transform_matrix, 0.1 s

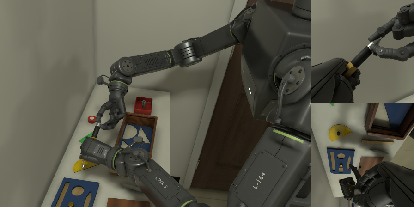R 517 34 988, 39 92 -7, -51 15 -85, 9, tips 12 28 104, 20 50 105, 5 50 105, -9 36 47, -19 35 43. L 546 73 914, 53 -49 -69, -82 -9 -57, 18, tips -12 -5 100, 17 -36 54, 5 -35 54, -9 -33 46, -18 -32 48. Base. Camera 338 636 1516, 3 -82 -57, -99 -12 12
right matrix: 0.767 -0.511 0.388 0.517 -0.366 0.147 0.919 0.034 -0.526 -0.847 -0.074 0.988; gripper: 0.009; thumb: 0.012 0.028 0.104; index: 0.020 0.050 0.105; middle: 0.005 0.050 0.105; ring: -0.009 0.036 0.047; little: -0.019 0.035 0.043
left matrix: -0.213 -0.818 0.534 0.546 -0.866 -0.095 -0.490 0.073 0.452 -0.567 -0.689 0.914; gripper: 0.018; thumb: -0.012 -0.005 0.100; index: 0.017 -0.036 0.054; middle: 0.005 -0.035 0.054; ring: -0.009 -0.033 0.046; little: -0.018 -0.032 0.048
base: 0.000 0.000 0.000

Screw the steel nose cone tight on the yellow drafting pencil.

right matrix: 0.838 -0.425 0.341 0.517 -0.325 0.112 0.939 0.034 -0.437 -0.898 -0.044 0.988; gripper: 0.010; thumb: 0.012 0.027 0.104; index: 0.020 0.051 0.105; middle: 0.005 0.051 0.105; ring: -0.009 0.036 0.046; little: -0.018 0.035 0.043
left matrix: -0.212 -0.819 0.534 0.546 -0.867 -0.095 -0.490 0.073 0.452 -0.567 -0.689 0.914; gripper: 0.019; thumb: -0.012 -0.006 0.100; index: 0.016 -0.038 0.053; middle: 0.005 -0.036 0.052; ring: -0.009 -0.034 0.046; little: -0.018 -0.035 0.046
